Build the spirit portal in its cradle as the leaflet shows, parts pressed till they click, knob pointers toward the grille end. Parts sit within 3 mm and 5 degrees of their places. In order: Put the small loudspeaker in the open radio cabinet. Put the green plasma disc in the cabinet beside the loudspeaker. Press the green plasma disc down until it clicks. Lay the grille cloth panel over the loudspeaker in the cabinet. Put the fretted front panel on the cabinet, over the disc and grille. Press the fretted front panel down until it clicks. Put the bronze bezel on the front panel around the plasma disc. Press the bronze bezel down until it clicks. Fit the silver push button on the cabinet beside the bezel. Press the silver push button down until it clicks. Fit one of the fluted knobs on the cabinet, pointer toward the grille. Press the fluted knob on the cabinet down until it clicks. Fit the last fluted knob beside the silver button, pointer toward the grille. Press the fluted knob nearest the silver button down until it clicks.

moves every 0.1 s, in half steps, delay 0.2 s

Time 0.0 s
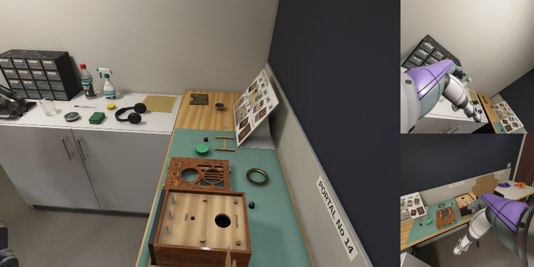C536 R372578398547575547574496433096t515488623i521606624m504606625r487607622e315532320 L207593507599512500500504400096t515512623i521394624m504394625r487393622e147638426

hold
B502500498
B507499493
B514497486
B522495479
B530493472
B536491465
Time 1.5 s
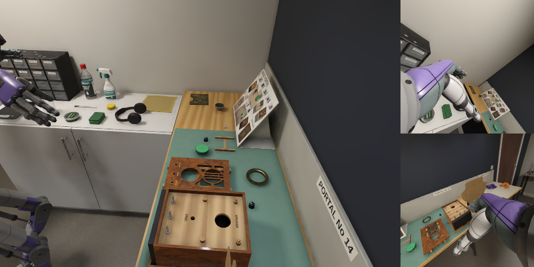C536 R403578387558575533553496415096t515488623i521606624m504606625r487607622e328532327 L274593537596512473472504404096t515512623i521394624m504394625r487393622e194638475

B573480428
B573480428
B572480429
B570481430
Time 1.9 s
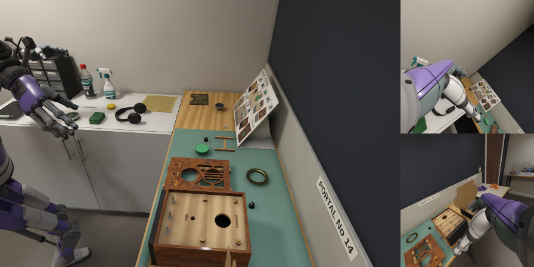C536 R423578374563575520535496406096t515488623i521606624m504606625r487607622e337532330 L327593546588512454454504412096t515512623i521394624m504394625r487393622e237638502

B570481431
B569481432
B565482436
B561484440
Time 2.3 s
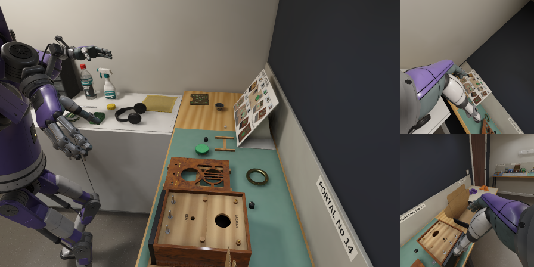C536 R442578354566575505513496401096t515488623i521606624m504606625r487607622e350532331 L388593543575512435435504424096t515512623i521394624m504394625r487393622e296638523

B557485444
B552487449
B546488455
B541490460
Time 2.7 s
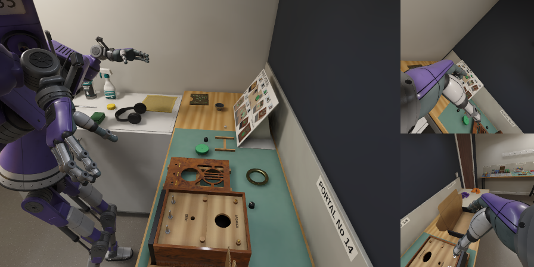C536 R453578338566575495497496400096t515488623i521606624m504606625r487607622e357532330 L429593534564512424424504435096t515512623i521394624m504394625r487393622e328638527

B533492467
B527494473
B520496480
B513497487
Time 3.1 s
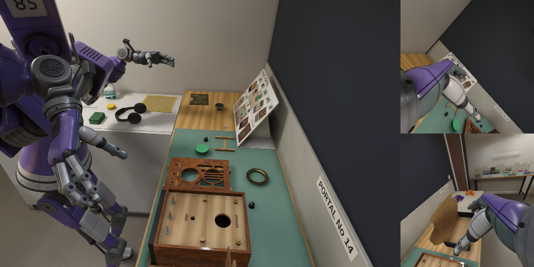C536 R460578324565575487485496401096t515488623i521606624m504606625r487607622e363532328 L459593522555512417417504445096t515512623i521394624m504394625r487393622e358638527

B506499494
hold
hold
hold
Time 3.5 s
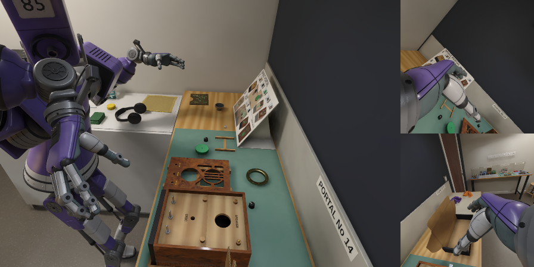C536 R461578320564575485481496402096t515488623i521606624m504606625r487607622e365532328 L469593517552512415414504449096t515512623i521394624m504394625r487393622e368638527

hold
hold
hold
hold
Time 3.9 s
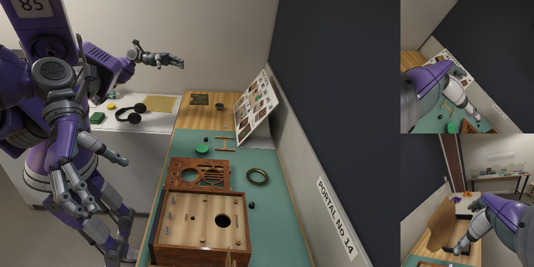C536 R460578320565575484481496402096t515488623i521606624m504606625r487607622e365532328 L468593517552512415414504448096t515512623i521394624m504394625r487393622e368638527

E501500
E513504
E537512
E569523
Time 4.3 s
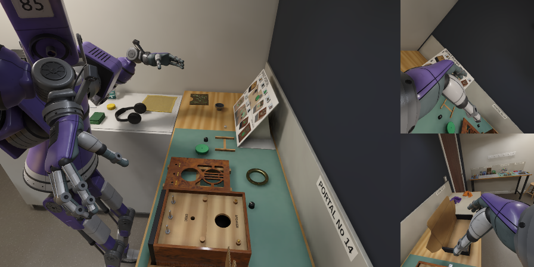C536 R460578320565575484481496402096t515488623i521606624m504606625r487607622e365532328 L468593517552512415414504448096t515512623i521394624m504394625r487393622e368638527

E601533
E629542
E650549
E660552
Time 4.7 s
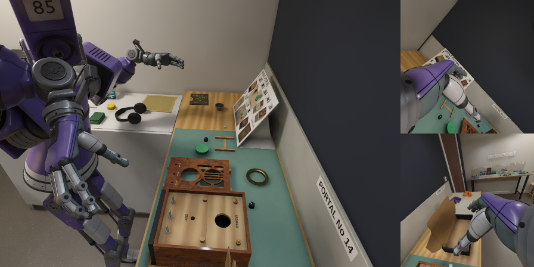C536 R461578320565575484481496402096t515488623i521606624m504606625r487607622e365532328 L468593517552512415414504448096t515512623i521394624m504394625r487393622e368638527

E659552
E646548
E625541
E595531
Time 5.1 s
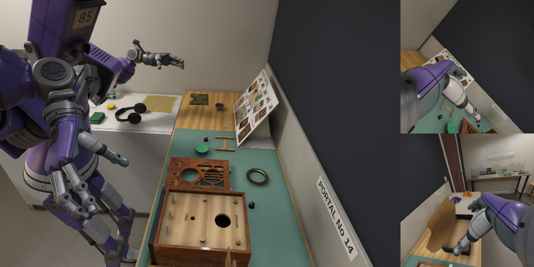C536 R461578320565575485481496402096t515488623i521606624m504606625r487607622e365532328 L468593517552512415414504448096t515512623i521394624m504394625r487393622e368638527

E560519
hold
hold
hold
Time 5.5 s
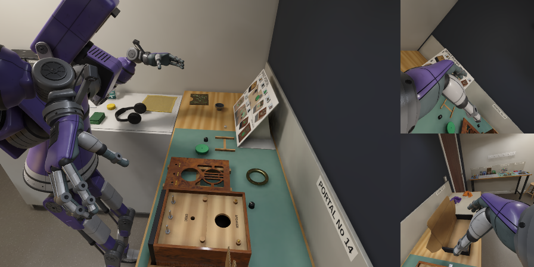C536 R461578320565575485481496402096t515488623i521606624m504606625r487607622e365532328 L468593517552512415414504448096t515512623i521394624m504394625r487393622e368638527

hold
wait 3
Li499500500m500504500
Li498500500m500524497r500516501
Li496500500m501550480r500543492
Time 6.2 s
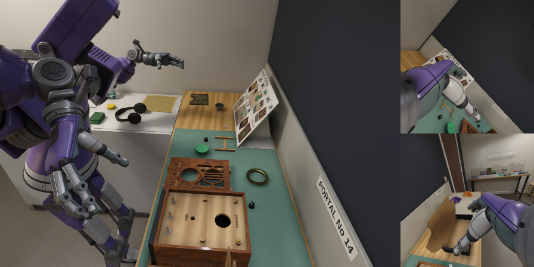C536 R461578320565575485481496402096t515488623i521606624m504606625r487607622e365532328 L468593517552512415414504448096t515512623i521394624m504394625r487393622e368638527

Li495500500m502555456r502562465
Lm502534457r503548448
Lm501512474
Lm501503492r501504480
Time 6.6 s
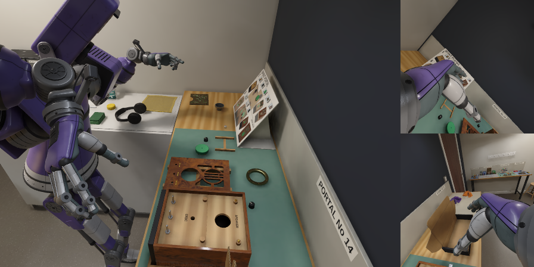C536 R461578320565575484481496402096t515488623i521606624m504606625r487607622e365532328 L468593517552512415414504448074t515512623i516395624m505451594r488450601e368638527

Lm500501495r500501494
Lr500499495
L500498500498500500500
L503494497492502498500r500499498
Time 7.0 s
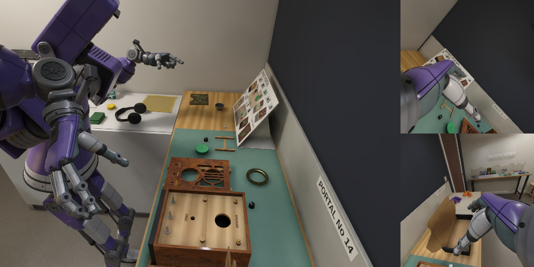C536 R461578320565575484481496402096t515488623i521606624m504606625r487607622e365532328 L468593517552512415414504448071t515512623i515396624m506457576r490461569e368638527

L508486493484504498500
L512478490474506498500
L517470489464510498500
L521462488453512500500
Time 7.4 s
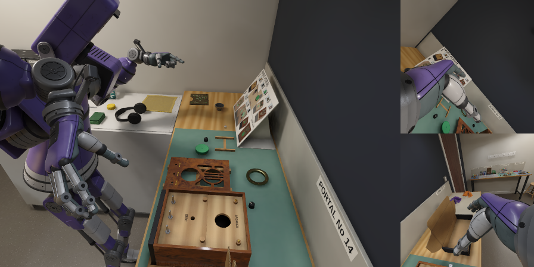C536 R461578320565575484481496402096t515488623i521606624m504606625r487607622e365532328 L469591516550504414413501450071t515512623i515396624m506456575r490460566e369639527

L525454489445516500500
L526448492436520502500
L529444496427524504500
L533440499418528509500
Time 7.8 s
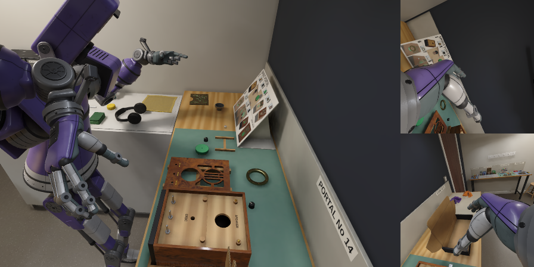C536 R461578320565575484481496402096t515488623i521606624m504606625r487607622e365532328 L473581514541473413409485462071t515512623i515396624m506456575r490460566e374639529

L540440505411534513500
L545442510406538518500
L552446516403544524500
L559456519399548529500e557490513
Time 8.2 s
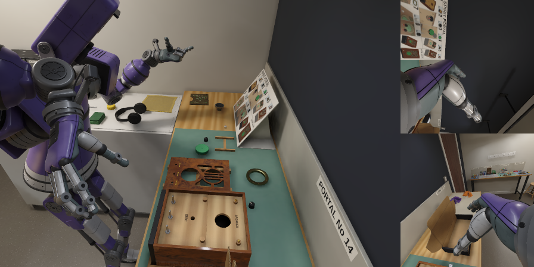C536 R461578320565575484481496402096t515488623i521606624m504606625r487607622e365532328 L480567515527428436406465499071t515512623i515396624m506456575r490460566e384639531

L569466523396552534500e557488513
L577476523393554538500e556480514
L585488521392558542500e554474516
L593502516392558546500e554470516
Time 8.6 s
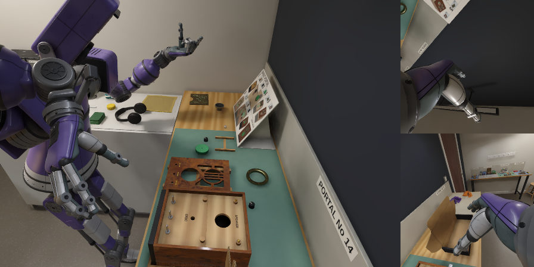C536 R461578320564575484481496402096t515488623i521606624m504606625r487607622e365532328 L493557521532406489424468557071t515512623i515396624m506456575r490460566e396637534

L594516511393556548500
L597528505390556552500
L594538500390552553500
L588550499390546553500
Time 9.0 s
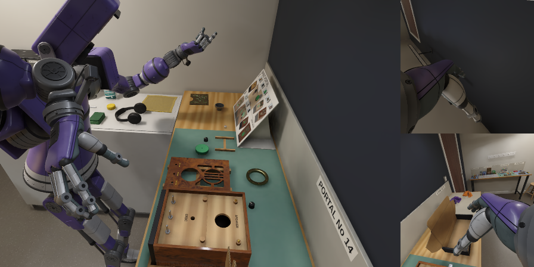C536 R461578320565575484481496402096t515488623i521606624m504606625r487607622e365532328 L517560526571440538465518592071t515512623i515396624m506456575r490460566e410629538

L580558497390540553500e534456512
L570564497390532553500e530452515
L557566500394522552500e523450515
L546572506397514551500e519454515
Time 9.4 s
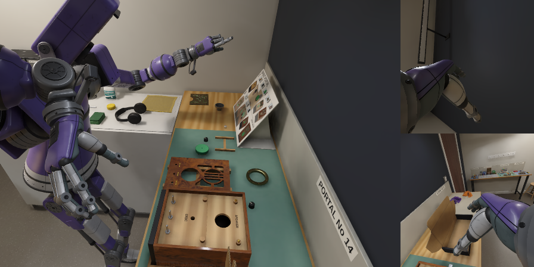C536 R461578320565575484481496402096t515488623i521606624m504606625r487607622e365532328 L533572526592497538474567569071t515512623i515396624m506456575r490460566e416623540

L534564512400504545500e513452513
L525566518404496544500e510456512
L515562524407488543500e508458512
L504562528414482538500e504462511
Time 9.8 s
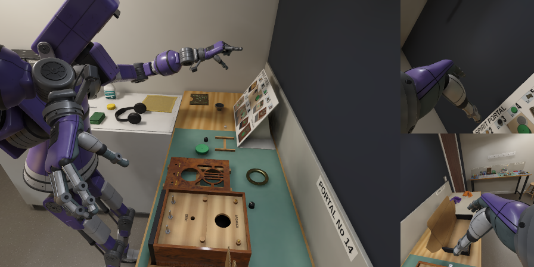C536 R461578320565575484481496402096t515488623i521606624m504606625r487607622e365532328 L542588527586549513449585512071t515512623i515396624m506456575r490460566e421614542

L497554532421474534500e500464510
L492550535428470531500e498466508
L488548534434470528500e498470508
L484542535440468523500e496474507
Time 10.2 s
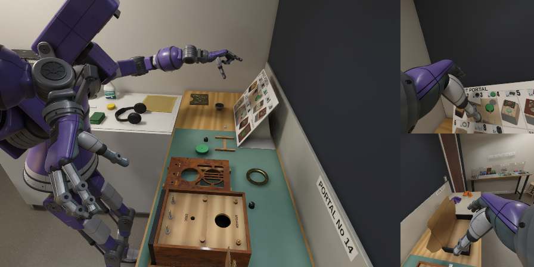C536 R461578320565575484481496402096t515488623i521606624m504606625r487607622e365532328 L542601532570570487432560457071t515512623i515396624m506456575r490460566e422606545

L482538535446468521500e497480505
L483526531455470517500e495480505
L482526527464474517500e495484503
L485522523470478514500e495488503
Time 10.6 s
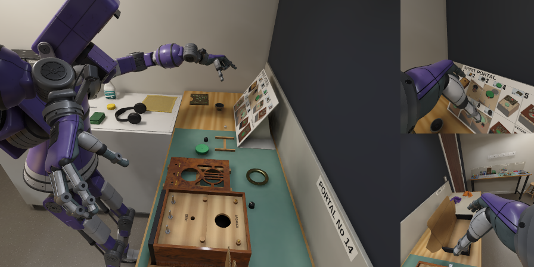C536 R461578320565575484481496402096t515488623i521606624m504606625r487607622e365532328 L539610538563572471439523424071t515512623i515396624m506456575r490460566e421600546

L488516518477482509500e495490503
L491514512486488507500
L494504509493494503500
L497500503498498502500
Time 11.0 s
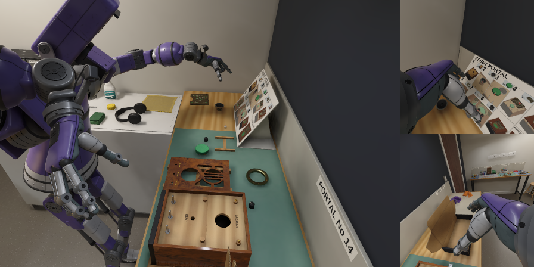C536 R461578320564575485481496402096t515488623i521606624m504606625r487607622e365532328 L536615543562571466450502413071t515512623i515396624m506456575r490460566e420597547

hold
hold
hold
B505500499
B515500497
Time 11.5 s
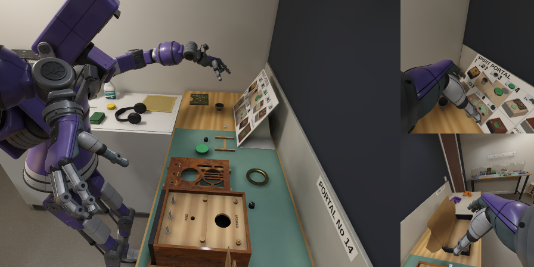C536 R461578320565575484481496402096t515488623i521606624m504606625r487607622e365532328 L535615543562571466452500412071t515512623i515396624m506456575r490460566e420597547

L504502499 B524500495
B522500495
hold
hold
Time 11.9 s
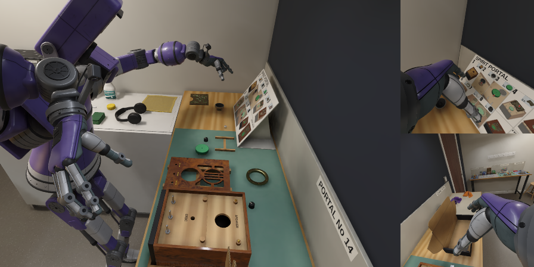C536 R464578319565575484480496402096t515488623i521606624m504606625r487607622e369532328 L540614542562571465451500413071t515512623i515396624m506456575r490460566e426597546

hold
hold
hold
hold
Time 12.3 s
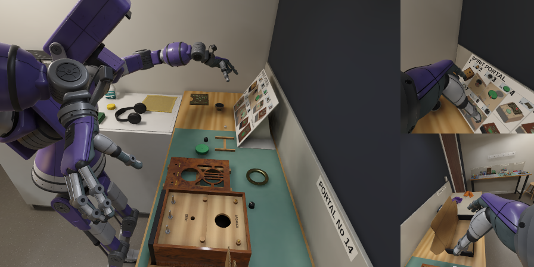C536 R466578319565575484480496402096t515488623i521606624m504606625r487607622e372532328 L544614541561571465451500413071t515512623i515396624m506456575r490460566e429597546

hold
hold
hold
hold
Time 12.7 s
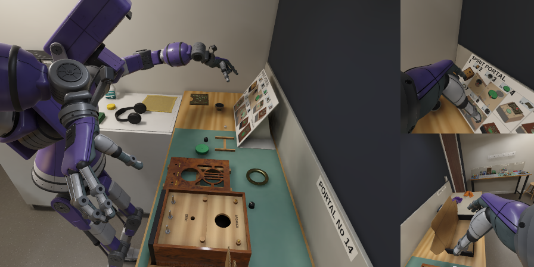C536 R468578319564575484480496402096t515488623i521606624m504606625r487607622e372532328 L545615541561571465450500413071t515512623i515396624m506456575r490460566e429597546

L480504527502482502500t500499500i500501500
L456508554501464506500t500495501i500505501
L441526569501456506500t500495501i500505500
L441550569501458506500t500492501i500502500
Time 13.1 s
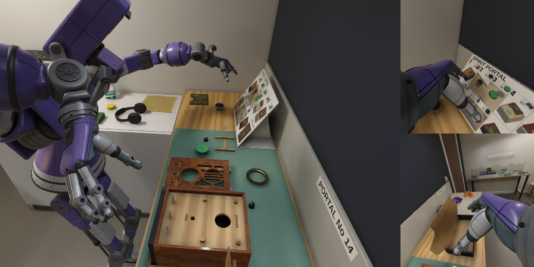C536 R467578319564575484480496402096t515488623i521606624m504606625r487607622e372532328 L543615543562571468454500411070t515512623i515397625m506456575r490460566e428597546

L443570566502462509500i500498499
L451580559503466507500
L456590552501468506500
L460598545501472506500
